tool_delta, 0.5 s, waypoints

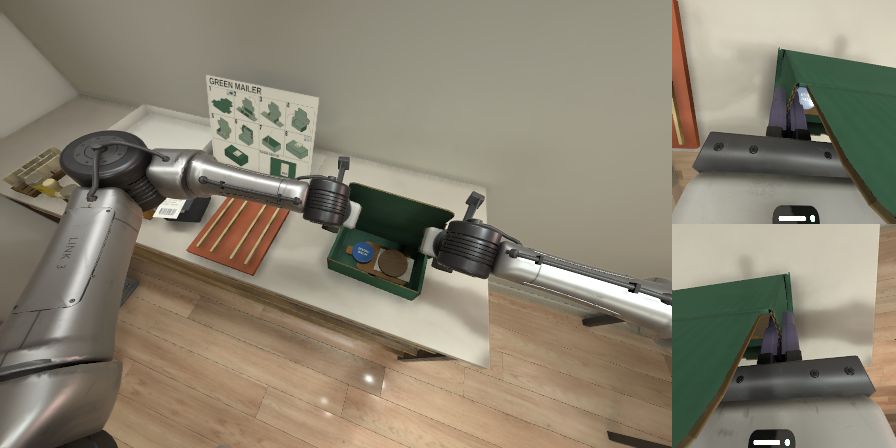R 233 463 232, 18 87 47, 94 -1 -33, 2. L 17 462 317, 19 87 46, 92 1 -40, 2. Base. Head 18 58. Camera 1465, 0 85 53, 100 0 0

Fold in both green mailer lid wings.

R445494522498553510498 L445505522503553491499 B500500500
